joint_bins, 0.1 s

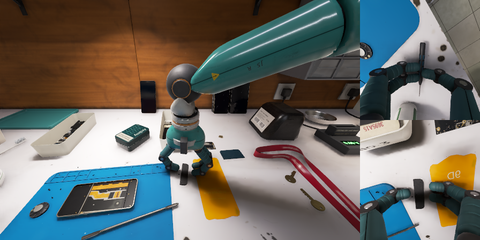R joints 89 27 -94 82 -98 67 -7, 453 -19 752, 0 -2 -100, -13 -99 2, 32, tips 0 -25 130, 12 24 131, -12 24 131. L joints 55 91 -82 124 -113 52 -166, 298 374 756, 2 -1 -100, -76 65 -2, 2, tips 0 12 130, 12 -8 131, -12 -8 131. Torso joints 469. Base. Head -1 29. Camera 199 -1 1047, 88 -1 -48, -1 -100 0

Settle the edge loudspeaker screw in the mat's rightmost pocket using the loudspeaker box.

128 128 128 130 128 128 130 64 128 128 128 128 128 128 128 128 128 128 128 128 128 128 128 128 0 128 128 128 128 128 128 128 128 128 128 128 128 128 128 128
